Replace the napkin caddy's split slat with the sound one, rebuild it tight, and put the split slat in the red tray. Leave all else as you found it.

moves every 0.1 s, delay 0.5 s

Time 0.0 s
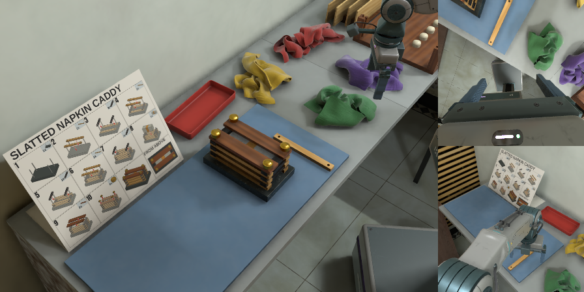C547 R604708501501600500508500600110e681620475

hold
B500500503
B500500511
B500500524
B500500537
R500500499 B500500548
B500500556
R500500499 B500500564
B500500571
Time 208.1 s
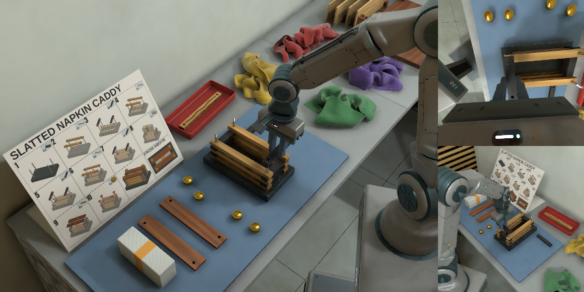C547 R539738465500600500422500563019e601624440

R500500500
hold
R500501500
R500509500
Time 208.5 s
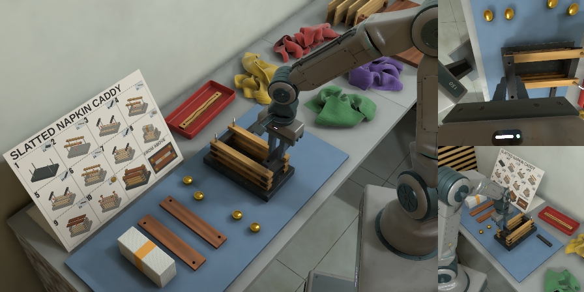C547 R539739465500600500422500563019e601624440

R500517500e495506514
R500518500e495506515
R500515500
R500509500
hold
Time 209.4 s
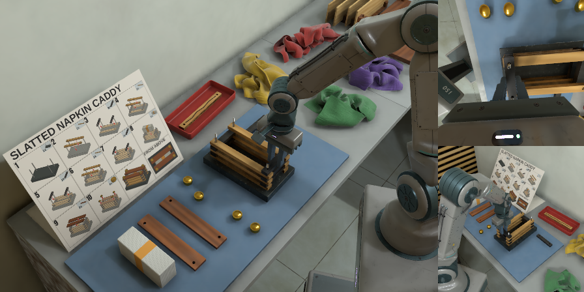C547 R539747465500600500422500563019e598626446

hold
hold
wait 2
R500497500
R500488500
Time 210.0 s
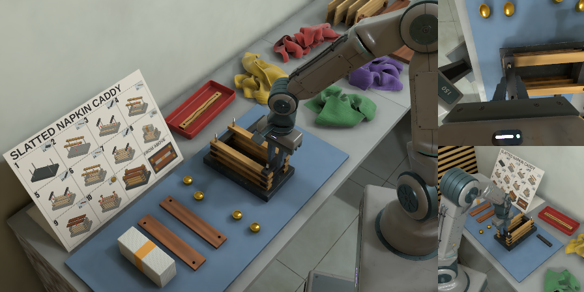C547 R539747465500600500422500563019e598627447

R500476500
R500464502
R499460507
R496472524
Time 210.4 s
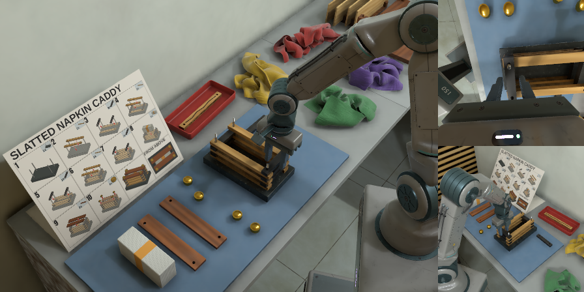C547 R539747465500600500422500563036e598627447

R493488542500501500500
R492500553
R492504553
R492506551500501500500
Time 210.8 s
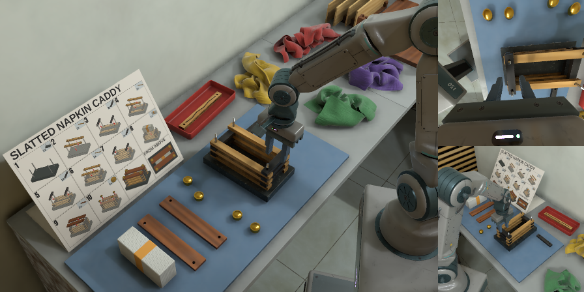C547 R539738465500600500422500563036e602624440

R491509551
R492514550
R492519548501501500500e491524538
R493526544
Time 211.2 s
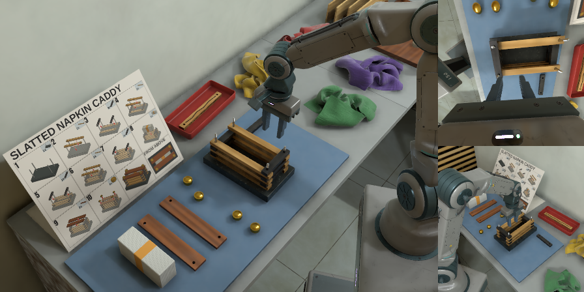C547 R536731483500600500423500564036e601627450

R494532539
R495538530
R496542522501501501500
R497539512
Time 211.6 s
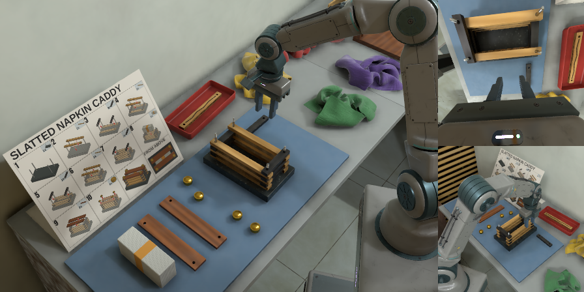C547 R533734502500600499423501564036e598633462

R499531505
R500520501
R500512500500500500500
R499505500
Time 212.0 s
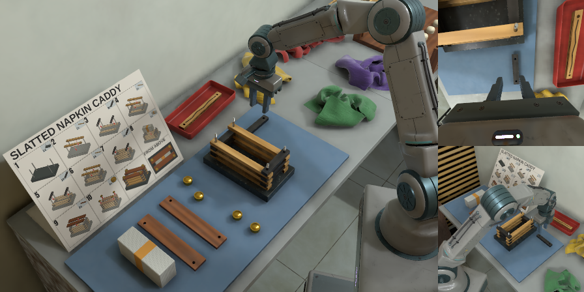C547 R530749519501600500424501565036e592648479

hold
hold
hold
R500508500
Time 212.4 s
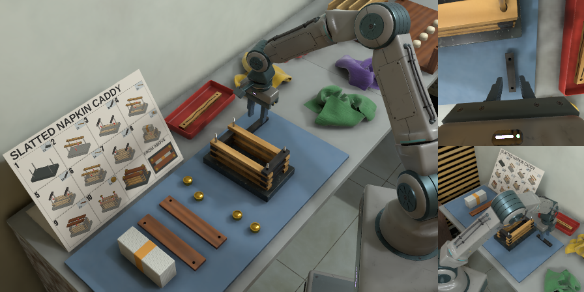C547 R530761522500600500424500565036e590652482

R500515500
R500517500
R500512500
R501507499
hold
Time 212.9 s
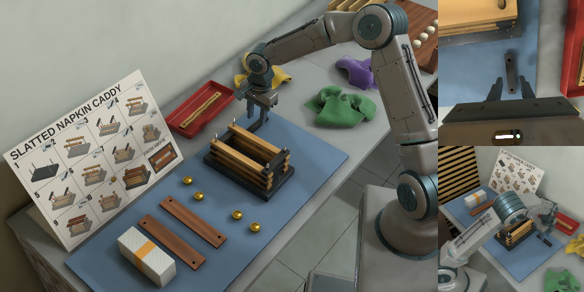C547 R530762522500600500424500565036e589653483

hold
hold
R500500500500500500464
hold
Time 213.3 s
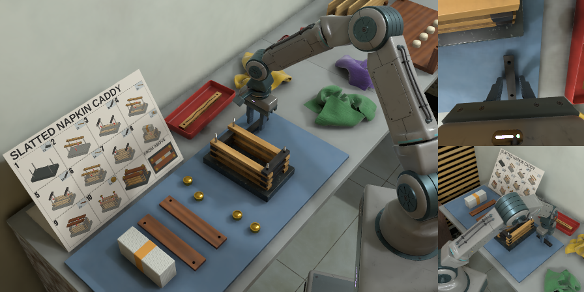C547 R530768522500600500424500565036e588655484

hold
hold
R500494500
R500483500
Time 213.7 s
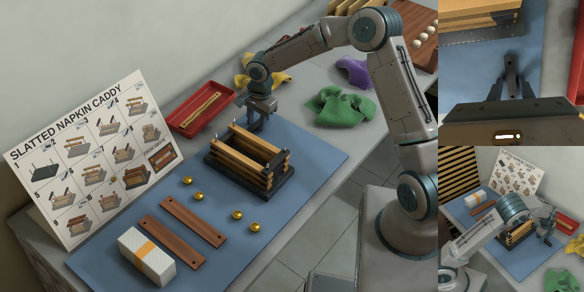C547 R530769522500600500424500565035e588656485

R499470500
R499460498
R497453496
R495450492500499500500
R491452485
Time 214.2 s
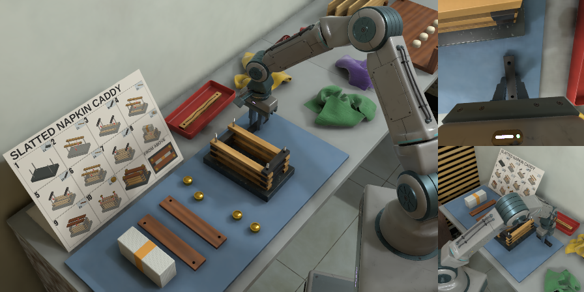C547 R530768522500600500424500565019e588655484

R485457478
R479467470499499500500e497488483
R475479463e493491485
R473491459500499500500e488494486
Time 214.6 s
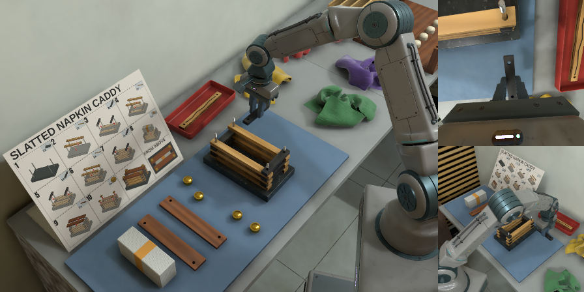C547 R529749521500600500424500565019e592646477

R472499457
R475504462500499500500
R480508470
R487509480
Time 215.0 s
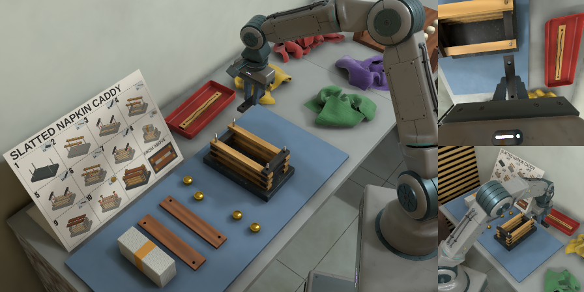C547 R522733510500600500423500564019e591640469

R494508491
R499506498
hold
R500502500
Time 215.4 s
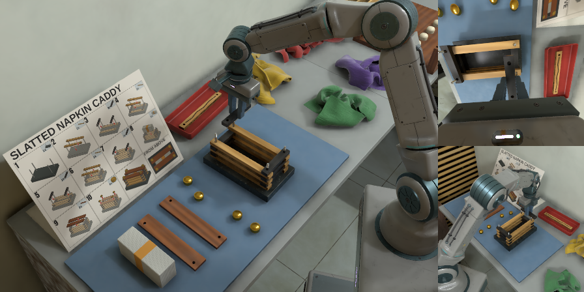C547 R511733494500600500423500563019e585639464

hold
hold
hold
hold
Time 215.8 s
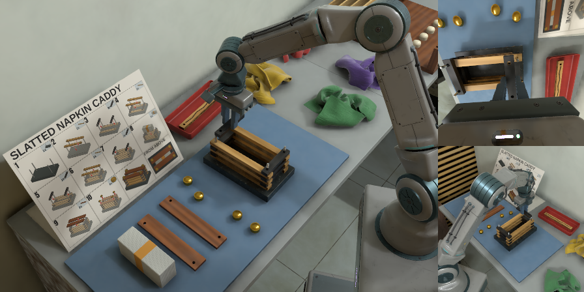C547 R509736490500600500423500563019e583640464

hold
R495501506
R490502511
R490503510
R495503504
R499502500
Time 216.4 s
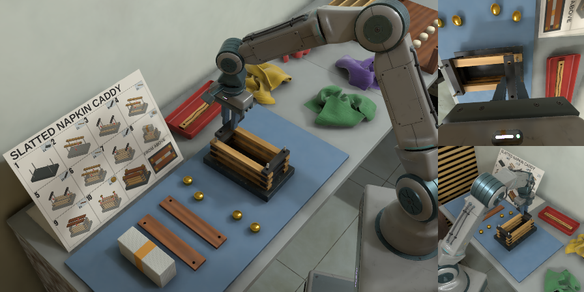C547 R509737490500600500423500563019e583640464

R500502500
R500504500
R500504500
hold
